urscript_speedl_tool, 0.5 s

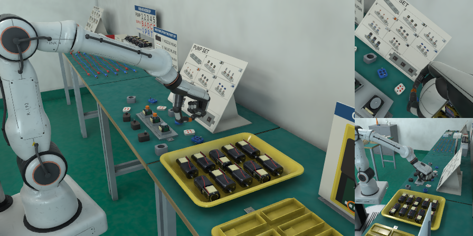R 36 517 1086, 1 100 3, 85 -2 52, 2, tips 25 50 154, 26 83 156, 9 64 89, -15 60 80, -31 59 72. Base. Camera 585, -1 42 91, 100 2 0

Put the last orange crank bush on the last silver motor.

speedl(in_tool([0.135, -0.112, 0.002, 0.00, -0.05, 0.16]), a=5)
rq_move(255)
set_thumb([0.000, 0.000, 0.000])
set_index([0.000, 0.000, 0.000])
set_middle([0.000, 0.000, 0.000])
set_ring([0.000, 0.000, 0.000])
set_little([0.000, 0.000, 0.000])
set_base([0.000, 0.000, 0.000])
